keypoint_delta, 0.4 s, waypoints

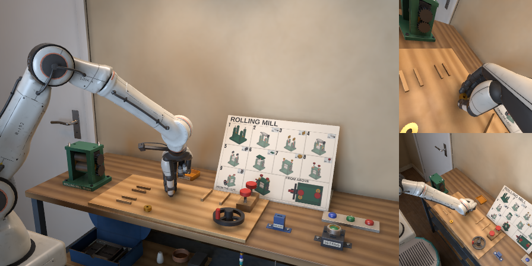R -105 573 1238, 0 100 0, -10 0 100, 14, tips 22 48 177, 34 83 178, 8 83 178, -14 58 84, -30 58 75. Base. Camera 609, 0 28 96, 100 0 0

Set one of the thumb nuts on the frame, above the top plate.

R470438509510501521507500493t502523493i498489496m500491496r499503496l500502496 B500500500
